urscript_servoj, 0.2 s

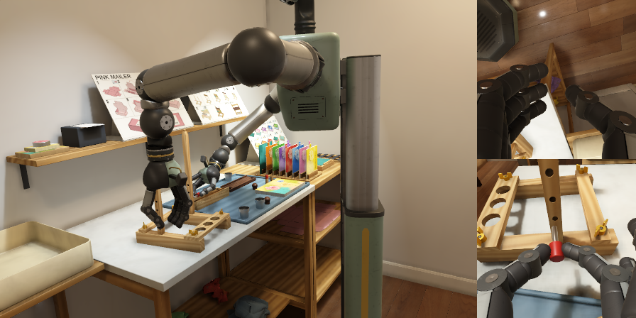R joints 39 62 -78 92 -19 31 128, 486 -174 105, 22 87 -44, 97 -24 -1, 9, tips 0 -14 144, 23 79 144, 0 12 146, -23 78 145. L joints 124 84 -131 120 -82 -1 -10, 379 444 236, 0 -1 -100, 71 71 0, 18, tips 0 19 145, 23 -18 147, 0 -17 146, -23 -18 147. Torso joints 856. Base. Camera 48 1250 560, 18 -96 -21, -98 -17 -6
servoj([0.6730, 1.0791, -1.3554, 1.6028, -0.3305, 0.5482, 2.2282]) # right
rq_move(237) # right
set_thumb([0.000, -0.014, 0.144]) # right
set_index([0.023, 0.079, 0.144]) # right
set_middle([0.000, 0.012, 0.146]) # right
set_ring([-0.023, 0.078, 0.145]) # right
servoj([2.1674, 1.4701, -2.2920, 2.0964, -1.4272, -0.0106, -0.1788]) # left
rq_move(218) # left
set_thumb([0.000, 0.019, 0.145]) # left
set_index([0.023, -0.018, 0.147]) # left
set_middle([0.000, -0.017, 0.146]) # left
set_ring([-0.023, -0.018, 0.147]) # left
set_torso([0.856])
set_base([0.000, 0.000, 0.0000])

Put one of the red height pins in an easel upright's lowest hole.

servoj([0.6460, 1.0770, -1.3423, 1.6147, -0.2942, 0.5290, 2.2434]) # right
rq_move(255) # right
set_thumb([0.000, 0.005, 0.135]) # right
set_index([0.023, 0.078, 0.145]) # right
set_middle([0.000, -0.017, 0.130]) # right
set_ring([-0.023, 0.078, 0.144]) # right
set_thumb([0.000, 0.018, 0.145]) # left
set_base([0.000, 0.000, -0.0001])
